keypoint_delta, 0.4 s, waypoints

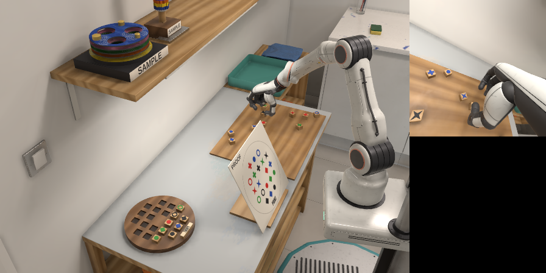R 252 1099 1651, 0 100 0, -72 0 70, 26, tips 24 33 154, 23 100 157, 8 62 105, -14 57 93, -30 55 84. Base. Camera 1971, -1 60 80, 100 2 0

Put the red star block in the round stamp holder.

R620530577500500501503500504t500500500i500500500m500500499r500500500l501500500 B500500500
